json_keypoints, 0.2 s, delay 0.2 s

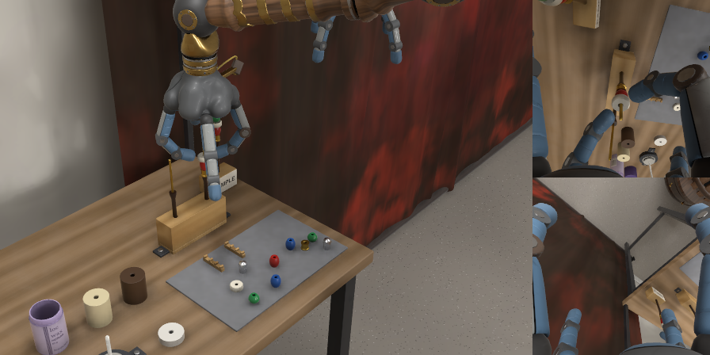R 659 -231 278, 0 0 -100, 0 100 0, 195, tips 0 -110 179, 109 0 179, 0 109 179, -109 0 179. L 669 170 152, 0 1 -100, -52 -85 -1, 33, tips 0 26 163, 136 0 166, 0 -26 163, -138 0 165. Camera -237 864 852, 61 -57 -55, -68 -73 0
{"right": {"points": [659.6, -230.8, 397.6, 659.4, -338.5, 277.6, 659.4, -123.1, 277.6], "thumb": [0.0, -109.6, 178.9], "index": [109.4, 0.0, 179.0], "middle": [0.0, 109.4, 179.0], "ring": [-109.4, 0.0, 179.0]}, "left": {"points": [668.9, 169.4, 272.1, 655.5, 147.5, 152.0, 682.8, 192.5, 152.3], "thumb": [0.0, 26.0, 162.7], "index": [136.2, 0.3, 165.9], "middle": [0.2, -26.2, 162.5], "ring": [-137.6, 0.1, 164.9]}}

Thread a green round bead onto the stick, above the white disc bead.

{"right": {"points": [659.7, -230.5, 397.5, 659.5, -338.4, 277.7, 659.6, -123.0, 277.4]}, "left": {"points": [669.1, 168.9, 328.0, 655.4, 146.5, 207.9, 683.4, 192.5, 208.2], "thumb": [0.0, 26.1, 162.4], "index": [142.0, 0.3, 161.0], "middle": [0.2, -26.7, 163.1], "ring": [-145.5, 0.1, 158.3]}}
